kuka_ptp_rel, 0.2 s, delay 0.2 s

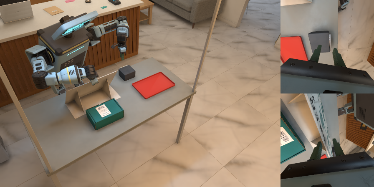R joints 128 35 -96 93 -47 86 -13, 447 -96 1071, -39 36 -85, -84 24 49, 36. L joints 136 76 -102 132 100 -93 -68, 358 332 1016, 0 -1 -100, -83 55 -1, 38. Torso joints 430. Base. Camera 1468 -903 2178, -42 58 -70, 79 61 4

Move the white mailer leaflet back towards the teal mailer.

R: PTP_REL {A1 1.66, A2 0.14, A3 1.33, A4 -3.71, A5 1.07, A6 4.44, A7 -1.06}
R: GRIP(41.7)
L: PTP_REL {A1 0.10, A2 -0.01, A3 0.06, A4 0.10, A5 0.07, A6 -0.06, A7 0.12}
